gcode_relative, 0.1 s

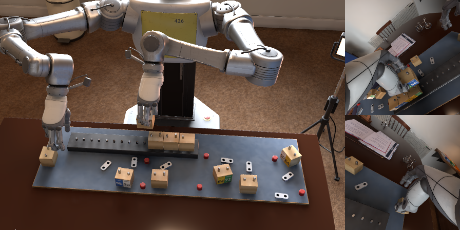R 639 -301 137, 0 0 -100, 99 -11 0, 60, tips 12 12 134, 26 89 136, 7 89 135, -11 43 71. L 565 -40 186, 0 0 -100, -100 5 0, 37, tips 14 -23 134, 26 -77 135, 7 -77 135, -11 -47 60. Base. Camera 1442 102 1116, -69 -5 -72, -7 100 1

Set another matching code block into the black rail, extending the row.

T1 G91 G1 X0.0 Y0.0 Z0.0 A0.0 B0.0 C0.0 S60.0
T2 G91 G1 X-1.5 Y-7.6 Z-17.9 A0.0 B0.0 C0.6 S22.9
